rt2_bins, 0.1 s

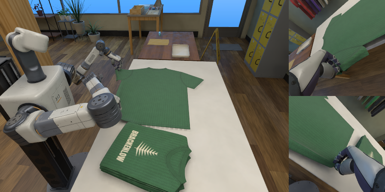R 356 57 60, -12 0 -99, 99 -9 -12, 0, tips 10 47 121, 21 54 124, 4 60 125, -12 53 122, -28 55 109. L 327 565 63, -1 0 -100, -100 0 1, 0, tips 16 -47 122, 22 -58 126, 3 -54 124, -12 -51 122, -28 -53 109. Base. Camera 536 -683 711, 0 80 -60, 100 -3 -3

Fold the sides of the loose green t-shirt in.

0 124 129 128 128 129 128 255 128 128 128 128 128 128 128 128 128 128 128 128 128 128 128 124 128 128 128 128 128 255 128 128 128 128 128 128 128 128 128 128 128 128 128 128 128 128 128 128
